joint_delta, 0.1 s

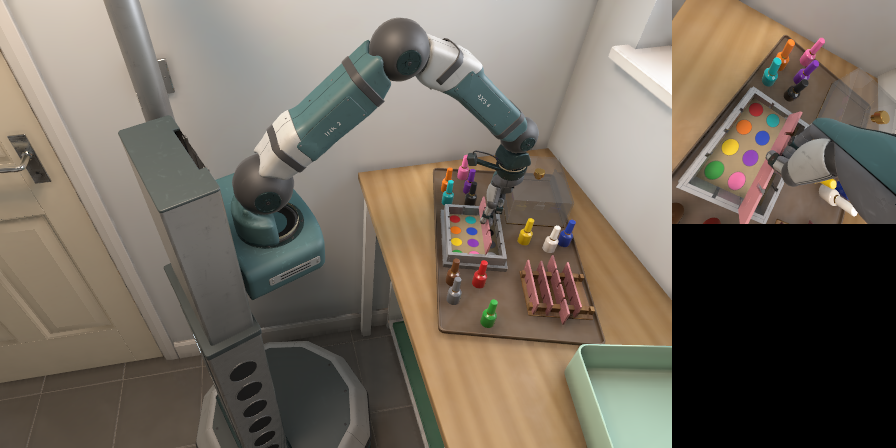R joints 17 42 93 42 -57, 548 -166 80, -41 -40 -82, 64 51 -58, 0, tips 36 53 117, 21 47 120, 5 40 64. Torso joints 668. Base. Camera -179 -677 908, 36 61 -71, 85 -52 -2

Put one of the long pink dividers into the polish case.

R500492503505500500t489502500i500499499m500500500
